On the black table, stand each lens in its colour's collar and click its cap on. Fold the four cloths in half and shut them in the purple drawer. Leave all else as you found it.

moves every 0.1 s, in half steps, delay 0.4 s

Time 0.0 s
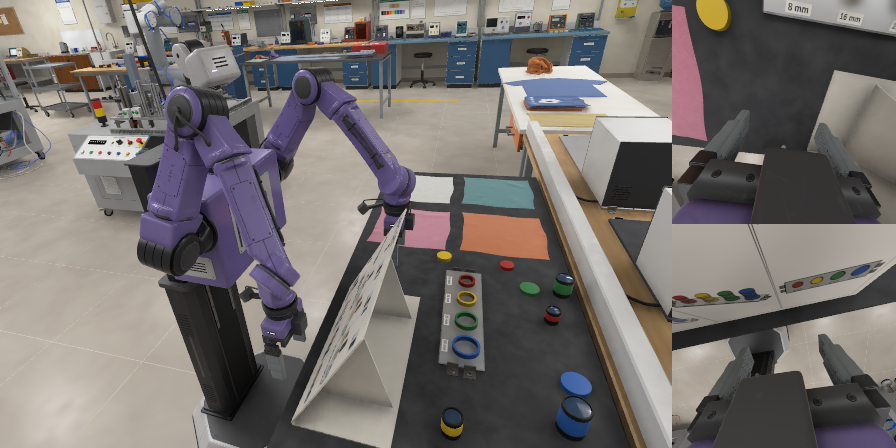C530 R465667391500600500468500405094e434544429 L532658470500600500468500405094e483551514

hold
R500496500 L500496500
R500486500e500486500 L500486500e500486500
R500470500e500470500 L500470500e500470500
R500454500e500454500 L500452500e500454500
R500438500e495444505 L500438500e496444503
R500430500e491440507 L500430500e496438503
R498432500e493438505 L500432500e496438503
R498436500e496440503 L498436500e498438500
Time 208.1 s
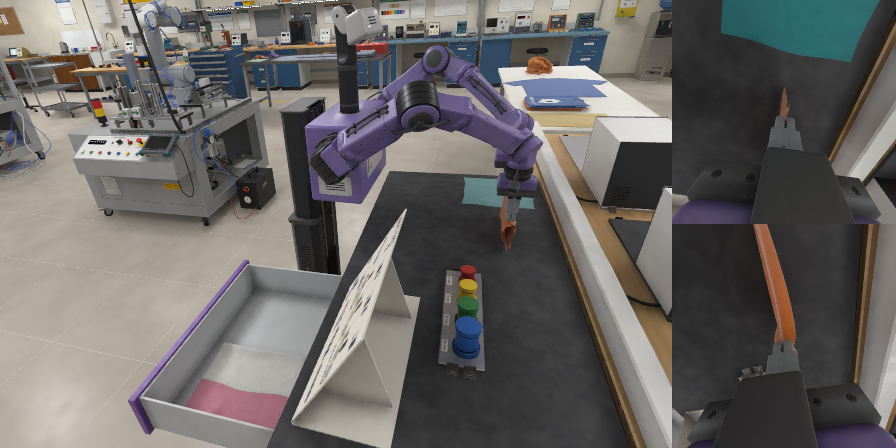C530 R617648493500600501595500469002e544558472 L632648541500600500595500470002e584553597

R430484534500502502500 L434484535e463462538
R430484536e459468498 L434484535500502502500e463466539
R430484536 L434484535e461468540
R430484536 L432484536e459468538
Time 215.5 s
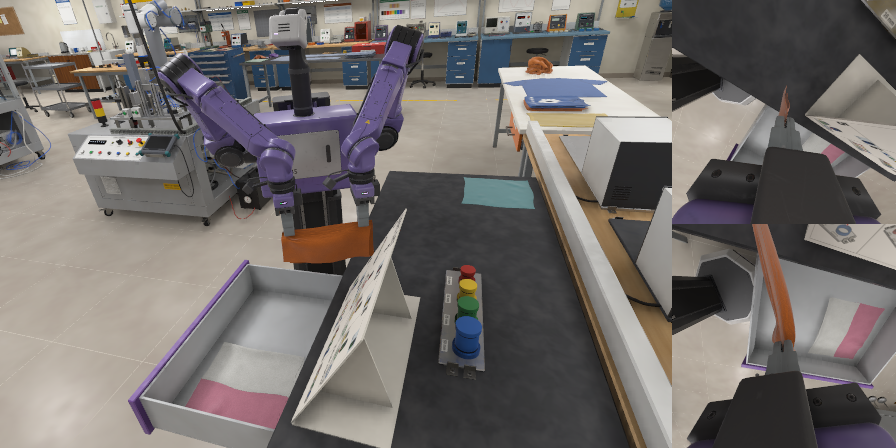C530 R457638473500600501509501400002e400539510 L508638478500600501510501400002e546534537

R502500502 B500500448
B500500455
B500500462
L504500499 B500500469
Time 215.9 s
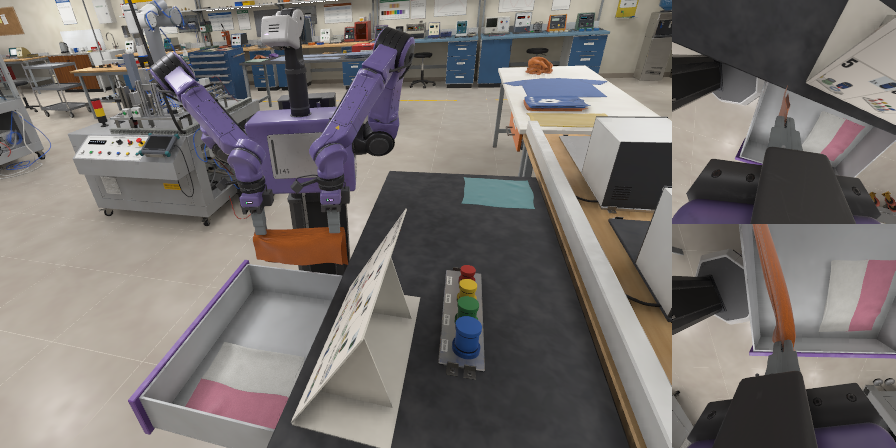C530 R438638477500600501490501400002e389539525 L489638472500600501490501400002e537534522

B500500476
B500500484
R502498498 L504500501 B500500491
B504500497
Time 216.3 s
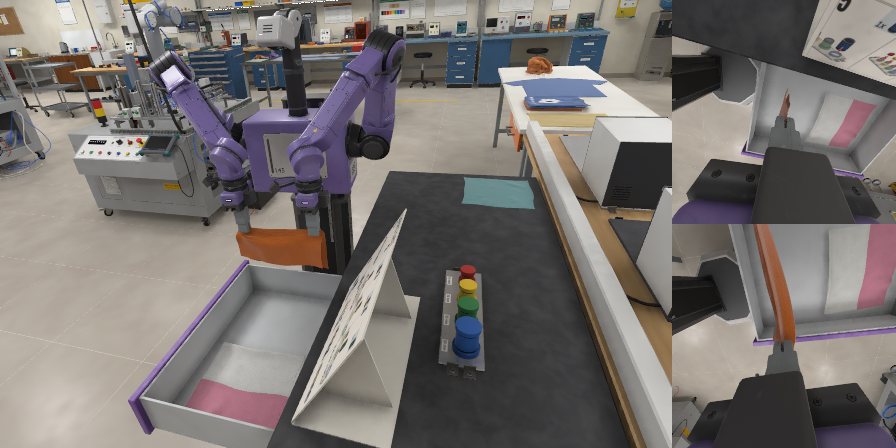C530 R427638482500600500478501403002e383539536 L476638471500600501478501402002e529534514

B513500500
L500500498 B522500501
B522500501
R497504494 B513500501
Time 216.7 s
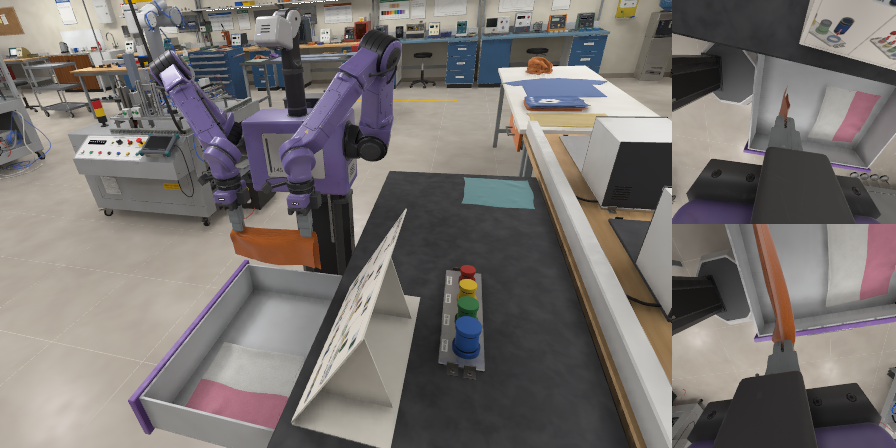C530 R423638484500600500474500404002e381538541 L472638470500600500474500403002e526533510

hold
L504494512
hold
hold
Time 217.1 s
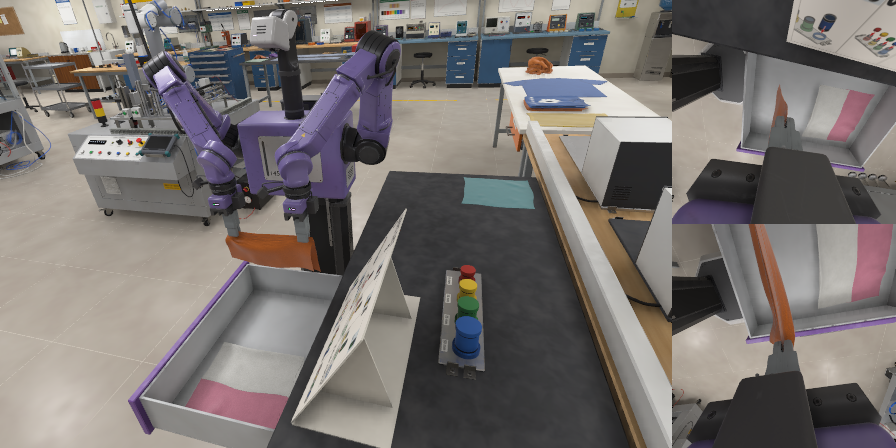C530 R421639475500600501474501404002e380538534 L470639462500600501474501403002e525533504

hold
hold
hold
hold
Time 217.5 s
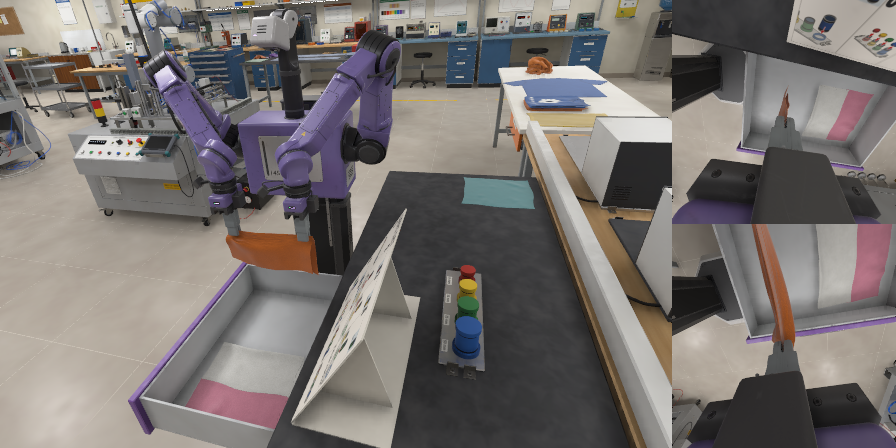C530 R422638477500600500474500403002e379538533 L471638464500600500474500403002e524533503

hold
hold
hold
hold
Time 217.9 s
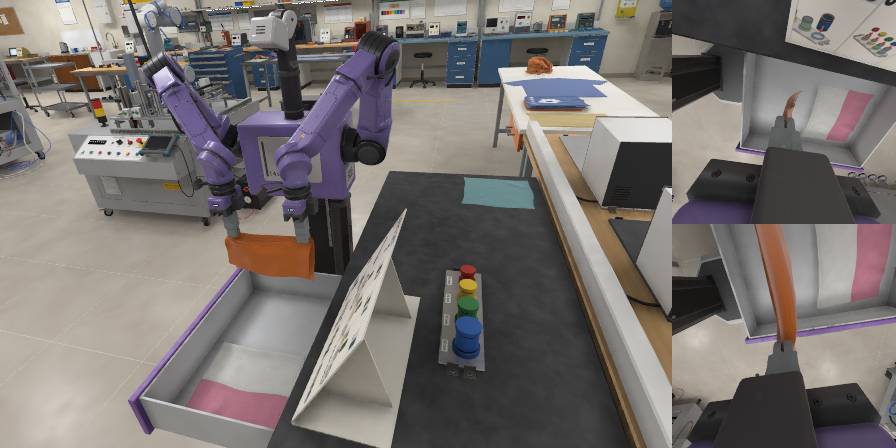C530 R421638476500600501474501403002e379539533 L470638463500600501474501403002e524533503

hold
hold
hold
hold
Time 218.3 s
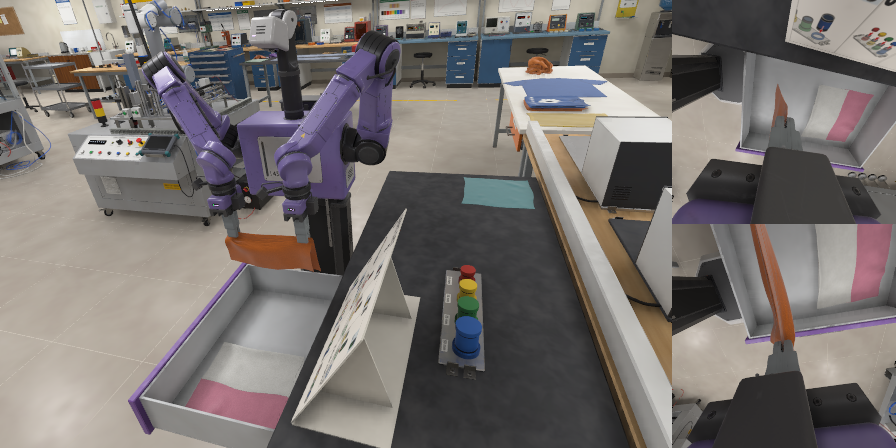C530 R421638476500600501474501403002e379538533 L470638463500600501474501403002e524533503

hold
hold
hold
hold
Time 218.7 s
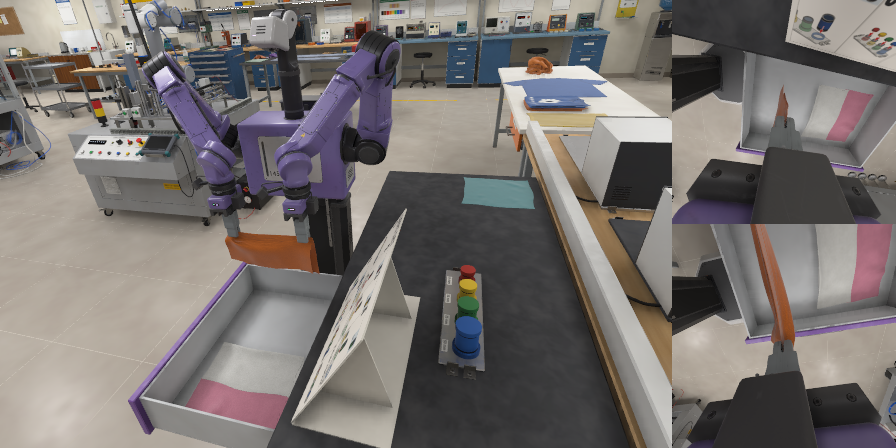C530 R421638476500600500474501403002e379538533 L470638463500600501474501403002e524533503

hold
hold
hold
hold
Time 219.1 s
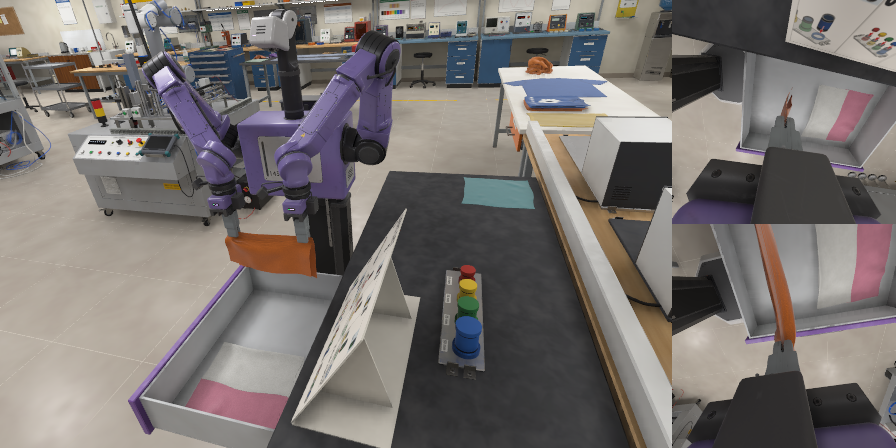C530 R421638476500600500474501403002e379538533 L470638463500600501474500403002e524533503

hold
hold
hold
hold
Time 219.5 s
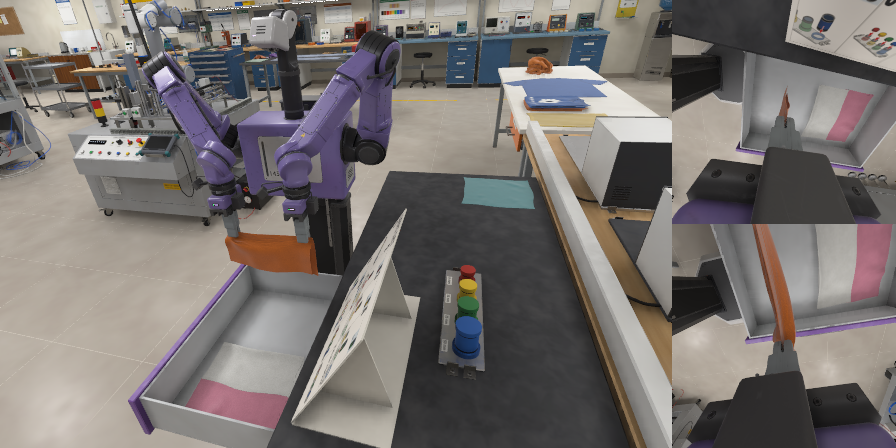C530 R421638476500600500474501403002e379538533 L470638463500600501474501403002e524533503

hold
hold
hold
hold
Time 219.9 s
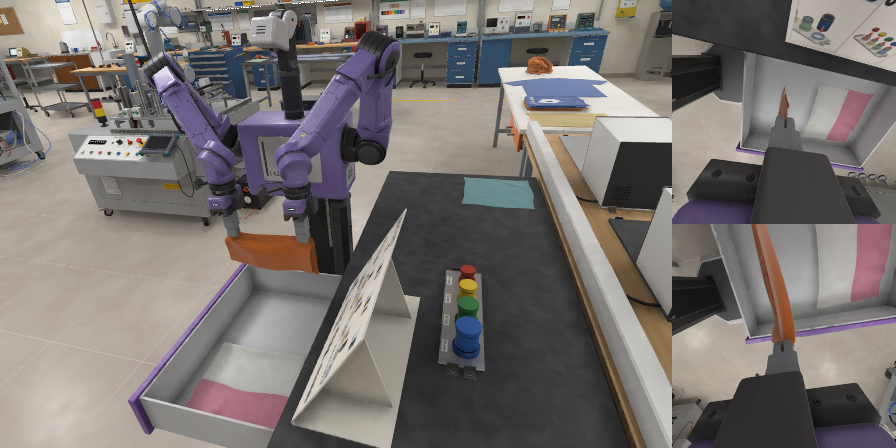C530 R421638476500600500474501403002e379538533 L470638463500600501474501403002e524533503

hold
hold
hold
hold
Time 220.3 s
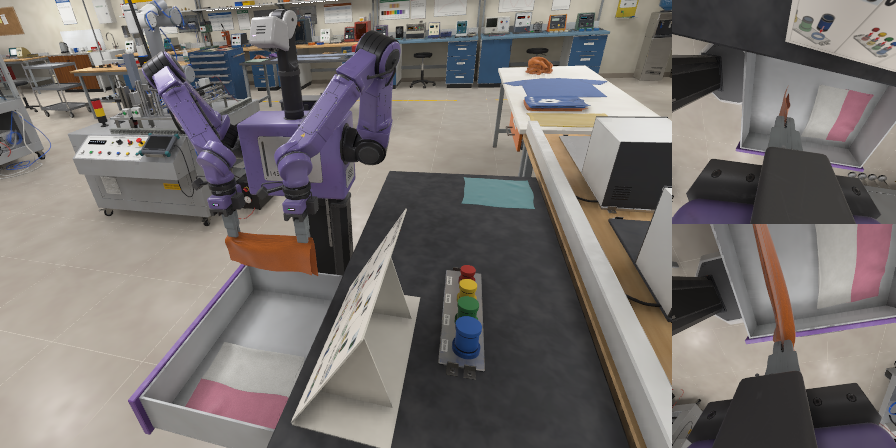C530 R421638476500600500474501403002e379538533 L470638463500600501474501403002e524533503

hold
hold
hold
hold
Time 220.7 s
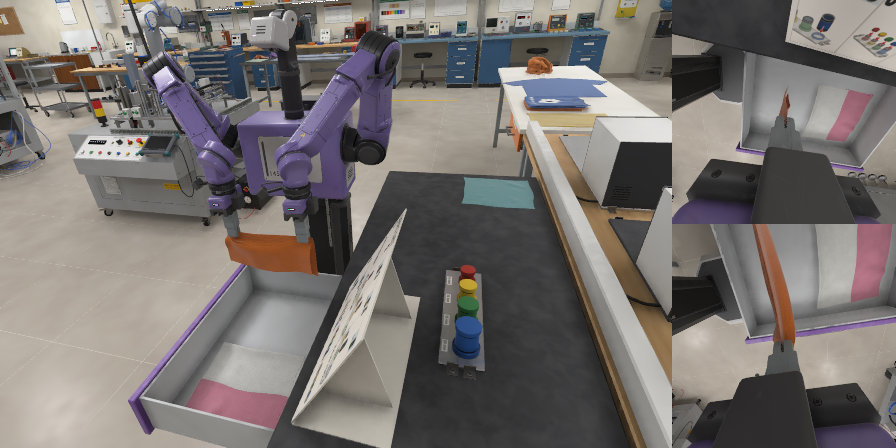C530 R421638476500600500474501403002e379538533 L470638463500600501474501403002e524533503

R493512481 L493512481
R487524461 L486524460
R480536442 L480536440
R477542435 L478542430500502500500
R476542433500502500500 L478542428
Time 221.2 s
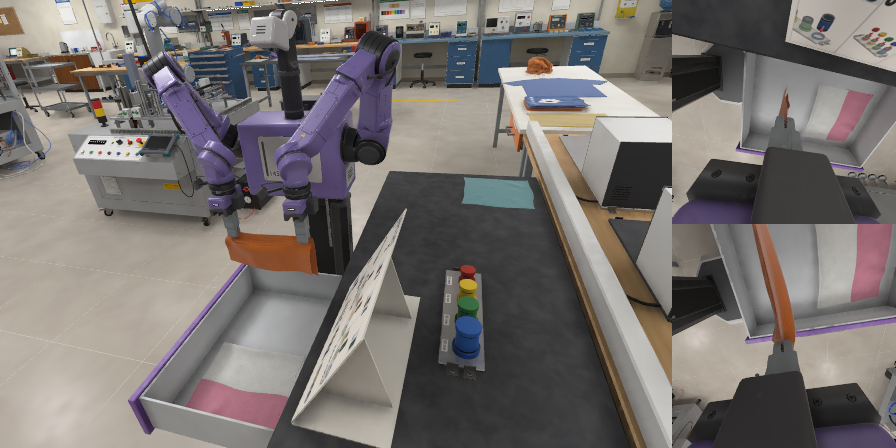C530 R421638476500600500474501403002e379538533 L470638463500600501474501403002e524533503

R477542435 L478542430e470540442
R479540434 L478540432e472542443
R479542434 L478540432498502500500e472544445
R476542433498502500500 L478542430e470546448
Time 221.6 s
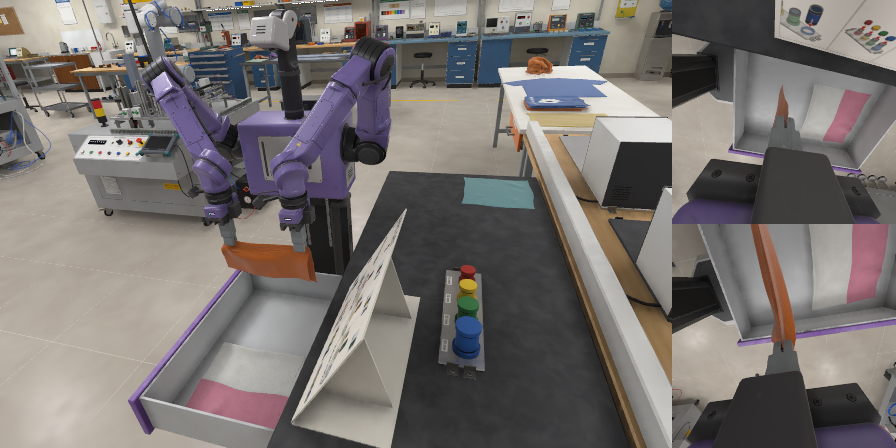C530 R419643469500600501474501403002e380542527 L468642456500600501474501403002e520536497

R476542433 L476542431
R476542433 L476542431
R477542435 L478542430
R477542435 L478542430498502500500
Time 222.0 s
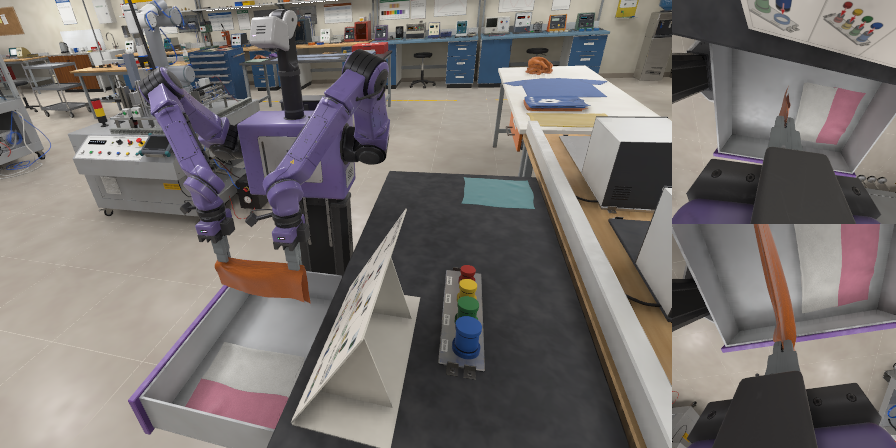C530 R416649459500600501473501404002e380548519 L464649446500600501473501404002e515543488

R477542435498502502500 L478542430
R480540442 L482542440
R485540452 L485540452
R489540461 L489540461
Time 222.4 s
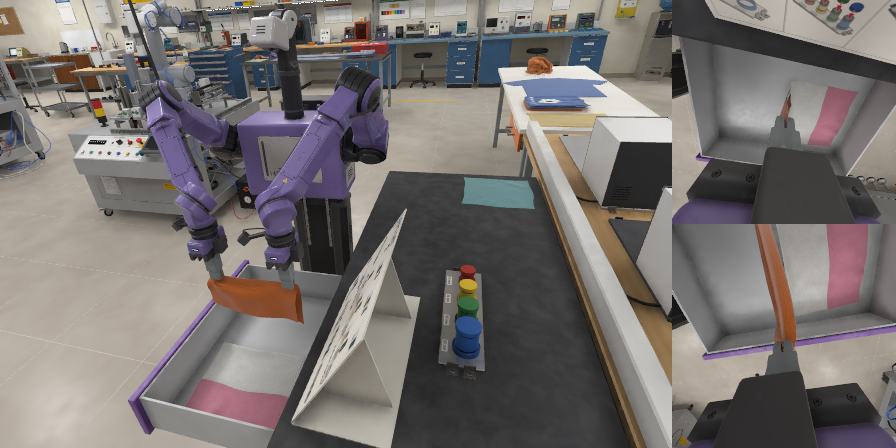C530 R412655449500600501473501404002e381555512 L461655435500600501473501404002e510550481

R489540467 L491540465e488546475
R489540467 L491540467
R489540467 L491540467
R489542467 L491540467
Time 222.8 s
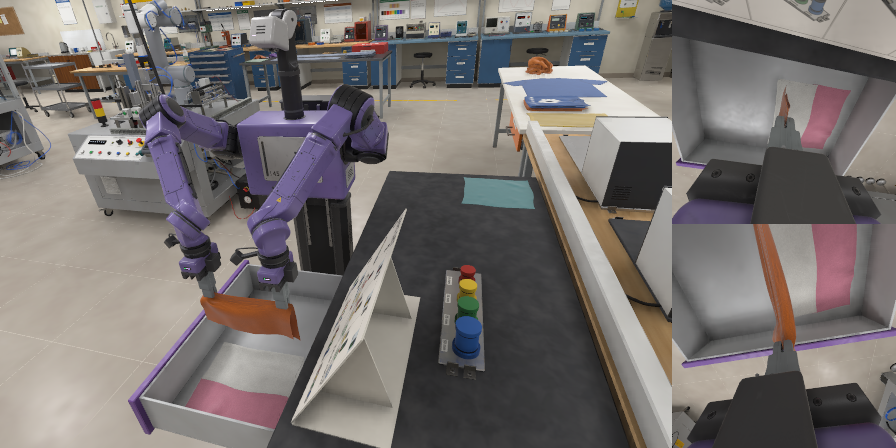C530 R409662440500600501472500404002e382562506 L458662425500600501472501404002e506559475

R492542469500500500500 L492540469
R493542479 L495540477
R496540486 L496542486
R497540494 L499542494
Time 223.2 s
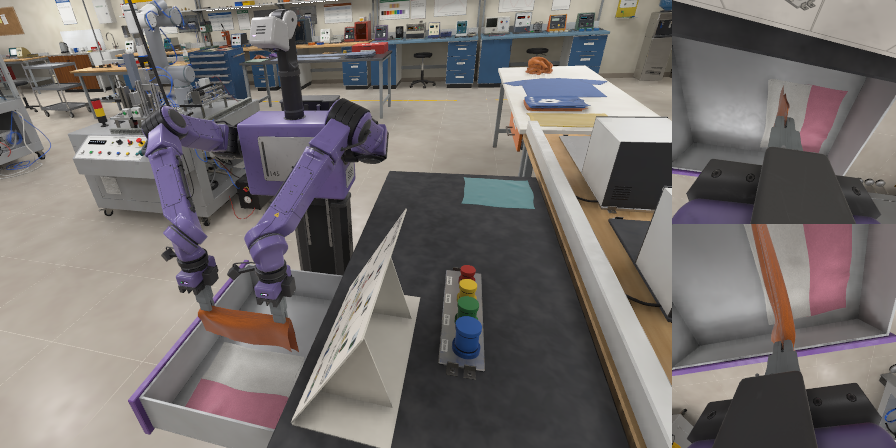C530 R408667435500600500472500404002e383569502 L456667421500600500472500404002e504566471

R498540498 L500542498
R500542502 L500540500
R500542500 L500540500
R500542500 L502540500
